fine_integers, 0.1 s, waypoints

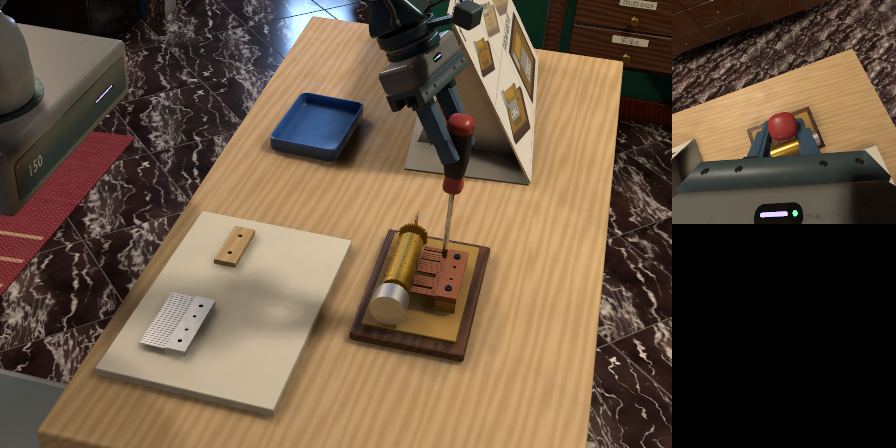R 693 -10 243, 50 -13 -86, -26 -97 0, 33. Base. Camera 824 -1094 898, -20 79 -58, 96 27 4
69329,-991,24289,29395,-3862,8154,3259,0,0,0

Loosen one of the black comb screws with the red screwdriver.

69275,-1188,22775,29313,-3850,8162,8,12,1,-7
